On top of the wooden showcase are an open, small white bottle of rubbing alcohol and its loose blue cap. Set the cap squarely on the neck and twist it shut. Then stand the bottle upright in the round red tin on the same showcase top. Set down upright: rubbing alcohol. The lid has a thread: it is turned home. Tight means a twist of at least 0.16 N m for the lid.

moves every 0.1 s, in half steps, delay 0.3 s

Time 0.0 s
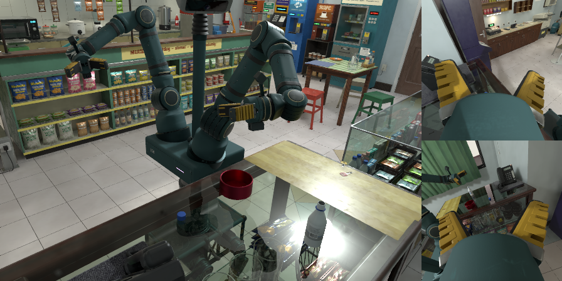C526 R396572527551507414414514451087e427537623 L513576442403507477480528594087e552540531

hold
R508504491500498500500 L497506497498498494500
R519510479500496500500 L493514492494492487493
R537520460498492501500 L484526485490486477500
R555528442498486504500 L476538478487480464494
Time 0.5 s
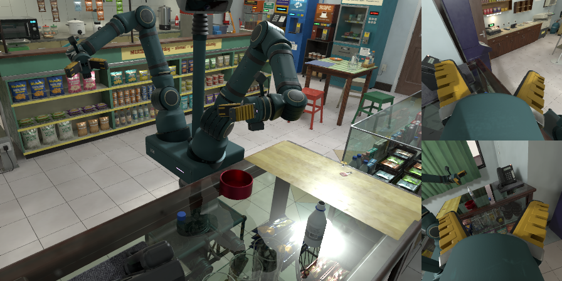C526 R396572526551507414414514450087e427537623 L513576442403508477480529594087e552540531

R565534428498484504500 L468544472488478455500
R571534423500484503500 L464544468489478451494
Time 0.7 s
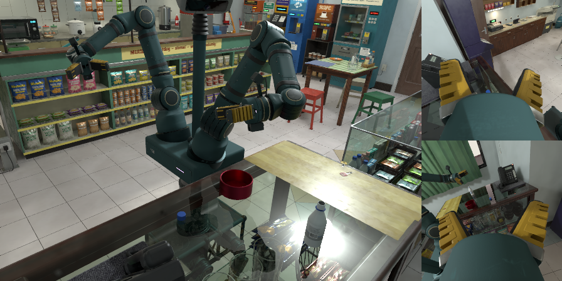C526 R399574522553507416416513448087e426537621 L511578441405515472478534592081e552539532

R570532426500484503500 L463542466494482450500
R573532426497484503500 L463540466496484450493
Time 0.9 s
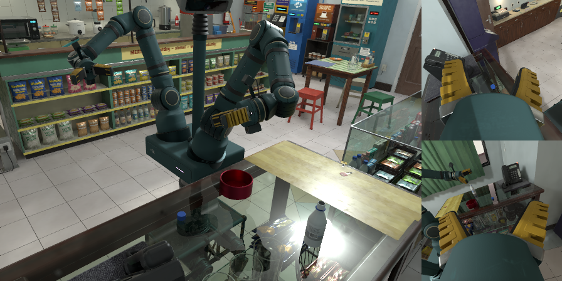C526 R406578515558507419419512443087e422537616 L508583438411528464477542588076e551539534

R570532426497484503500 L463540466498484452500
R572532424498484504500 L461540467501486452494
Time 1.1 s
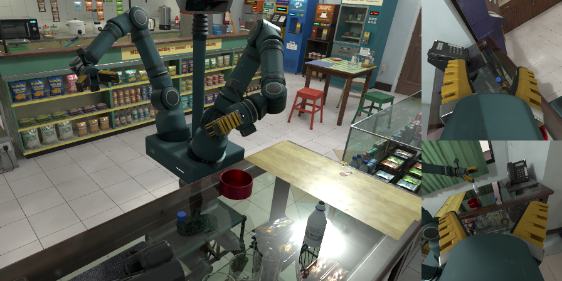C526 R414581507563508423422511438087e419538611 L504588434420542457480548585071e548538534

R575532424498484504500 L462542469506488452500
R575532427497484503500 L465544469510490454493
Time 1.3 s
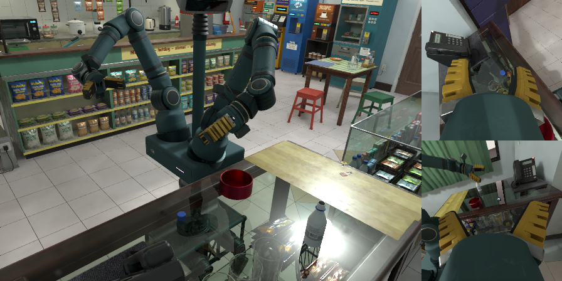C526 R422584499567507426426509433087e415539604 L500592431431555453484552584065e545537532

R576534429497484503500 L468548469514492456500
R576538429497484503500 L471552472517494459495
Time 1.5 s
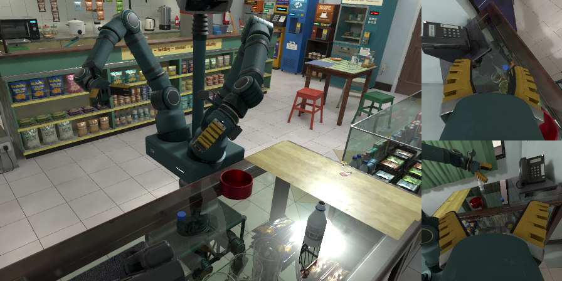C526 R429588492572508431430508429087e412541596 L496596427443566451489552584060e540535529

R577540430497484503500 L476556478521494460500
R577540433497484503500 L480558483523494462500
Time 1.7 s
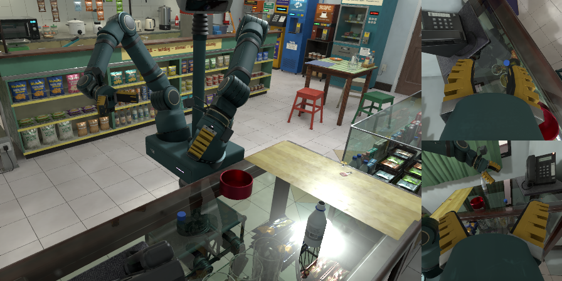C526 R437591484576508435435507425087e410543587 L493601424456577453495550587054e535535524

R578542435497484503500 L484560485525496465500
R578546435497484503500 L488564486529498469500
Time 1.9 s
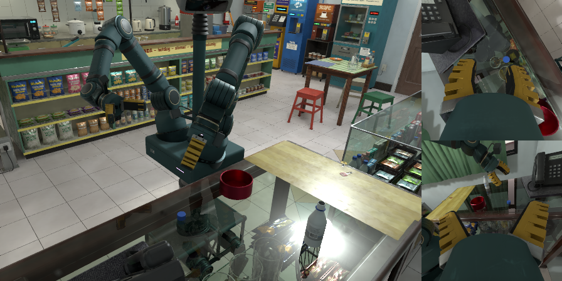C526 R445595477579508440439505421087e409547578 L490607422468585459500543590051e532535516

R575550437497484503500 L492564491532498472500
R575554443497484503500 L495564497533500477500
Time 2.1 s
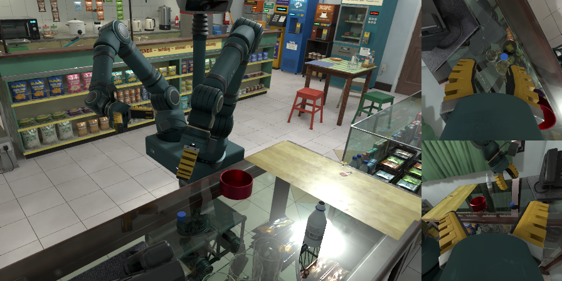C526 R454600470583508445444504417087e408551568 L488613420480592467504535594051e531537508

R567552452497486503500 L494556500532500482500
R558546460498488501500 L497550500529500488500
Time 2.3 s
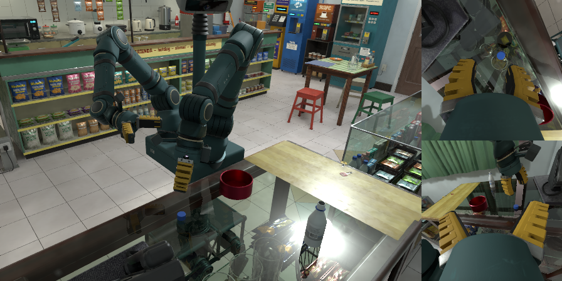C526 R462605463586508450450502414087e409556559 L488620419490597478506523597051e530541499

R539534472498492501500 L499536498520500493500
R522520486 L500520500513500497500
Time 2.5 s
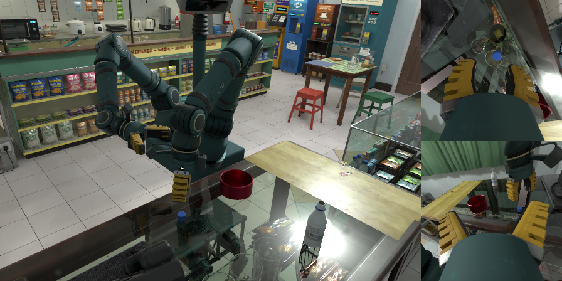C526 R469610458589508455455501411087e411561550 L487626419496599489507511599051e528544491

R510508496 L500508503
R502502499500500500500
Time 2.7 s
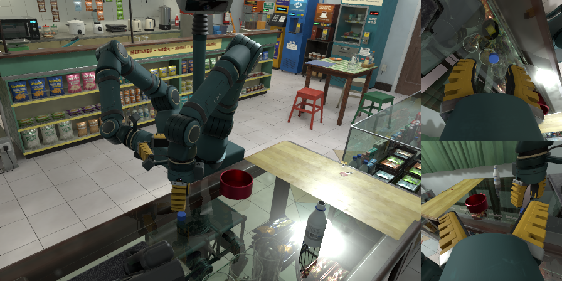C526 R474614455590509458458501409087e413565545 L487630419499600497507503600051e527547486

hold
hold
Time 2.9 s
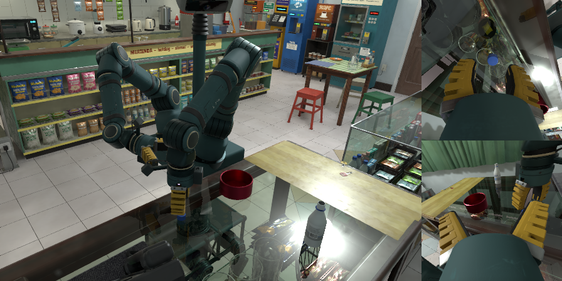C526 R475615454590508458458500409087e413566544 L487631419500600500507500600051e527548485

hold
L501506502
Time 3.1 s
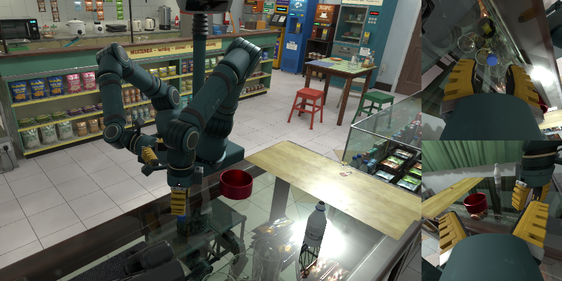C526 R475616454591509458458500409087e413566544 L487631419500600500507500600051e527548485

L501516502
R500500500 L503528500
L501534502
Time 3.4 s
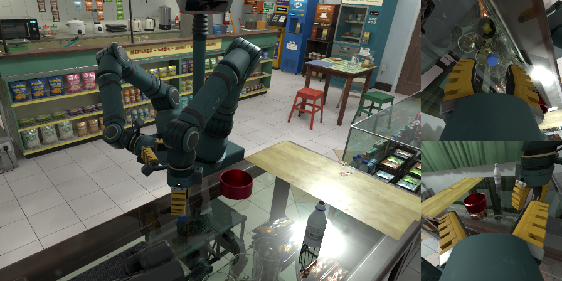C526 R475616454590509458458500409087e413566544 L487631419500600500507500600051e527548485

L500534500
L498530501500502500485
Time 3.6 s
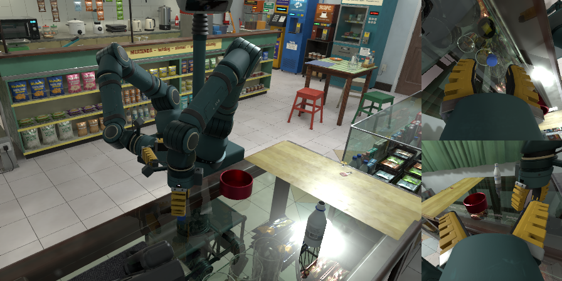C526 R475616454590509458458500409087e413566544 L487634419500600500507500600051e527549484

L500520500
L500510500
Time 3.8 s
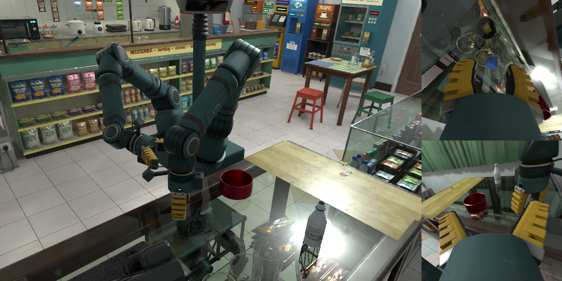C526 R475616454590509458458500409087e413566544 L487637419500600500507500600051e527550483

hold
hold
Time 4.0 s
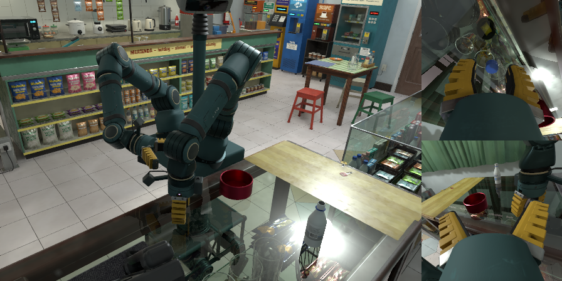C526 R475616454590509458458500409087e413566544 L487640419500600500508500600051e527550482

L500500500500500500463
hold
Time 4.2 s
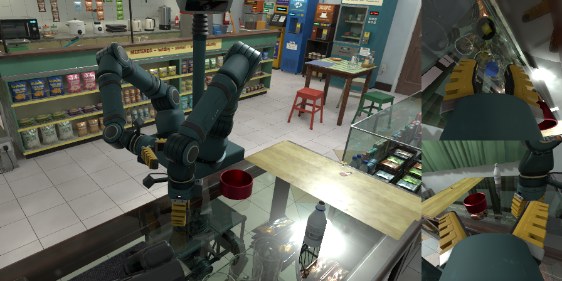C526 R475615454590509458458500409087e413566544 L487641419500600500508500600038e526551481

hold
hold
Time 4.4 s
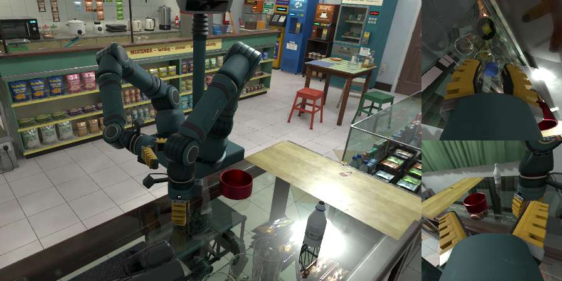C526 R475615454590509458458500409087e413566544 L487641419500600500508500600033e527551481

hold
hold
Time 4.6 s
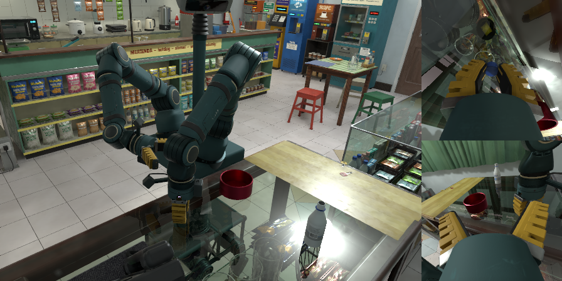C526 R475615454590509458458500409087e413566544 L487641419500600500508500600018e527550481

L504484499500492500500
L516464497500484500500
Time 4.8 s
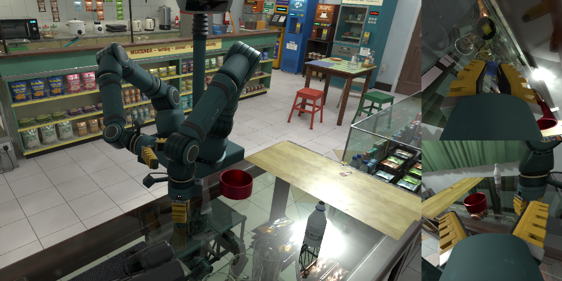C526 R475615454590509458458500409087e413566544 L487640419500600500508500600017e527550482

L540440492500476500500
L563430487500470500500
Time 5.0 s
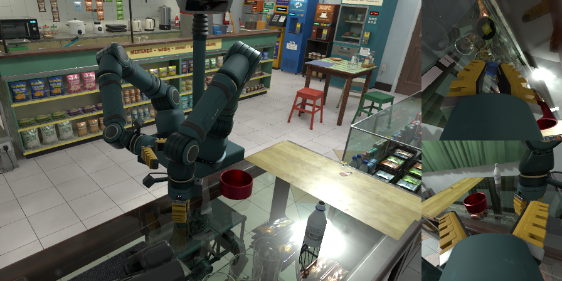C526 R475616454590509458458500409087e413566544 L487640419500600500508500600017e527550482

L582428482500464500500
L591436479502462499500
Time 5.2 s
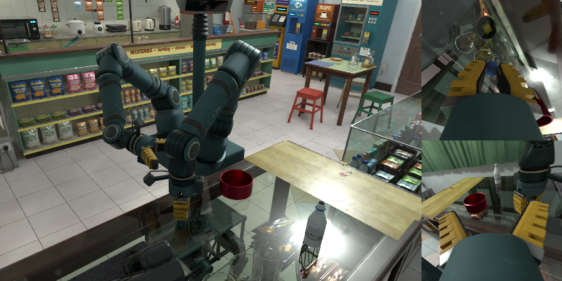C526 R475616454590509458458500409087e413566544 L489636419500600500501500600016e528548485

L598444479502462499500
L602450477500462500500
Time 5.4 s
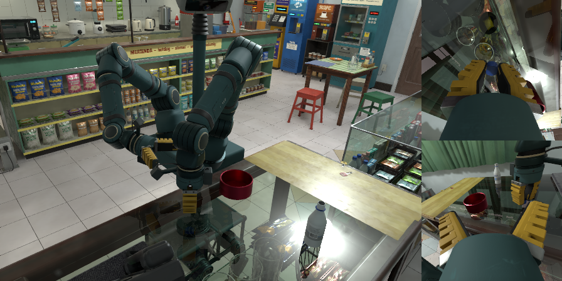C526 R475615454590509458458500409087e413566544 L497628417500600499489501599016e529546489

L605456478500464500500
L608460478500462500500
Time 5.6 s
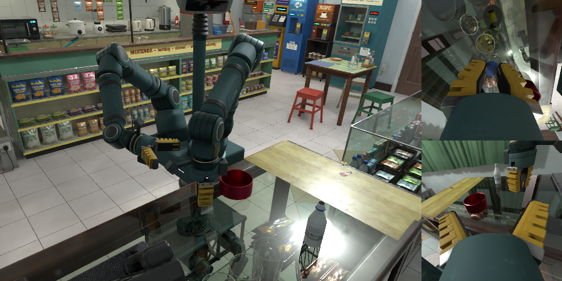C526 R475615454590509458458500409087e413566544 L507621415500600500475500597016e531545492

L607464476500462500500
L607468476500462500500
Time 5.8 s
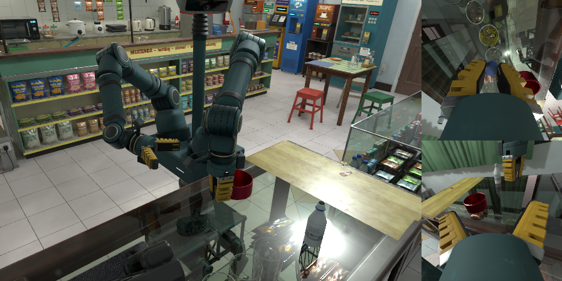C526 R475615454590509458458500409087e413566544 L518616413500600500462500592016e533544493

L609472477502462499500
L612478477502462499500e526524475
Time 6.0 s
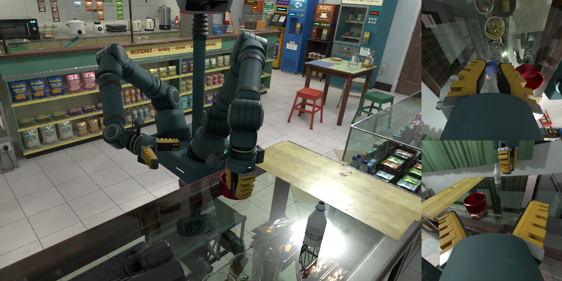C526 R475616454590509458458500409087e413566544 L529612411500600500449500586016e534545493

L611484475499464498500
L611490475499464498500
